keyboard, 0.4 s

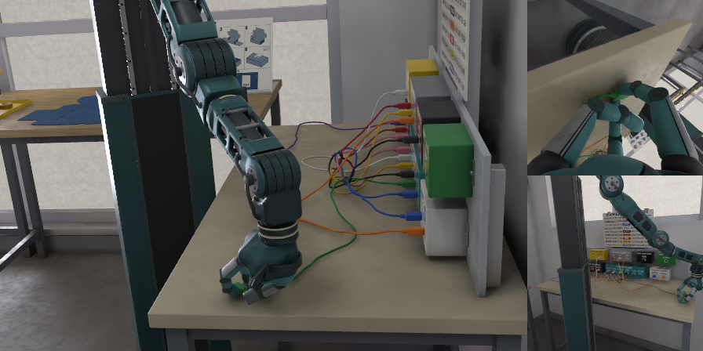R -71 546 993, -43 77 47, -52 -64 57, 24, tips 0 30 106, 14 8 150, -13 7 150. Base. Camera 554, -2 33 94, 100 7 0

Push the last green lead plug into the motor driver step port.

> r19 x15
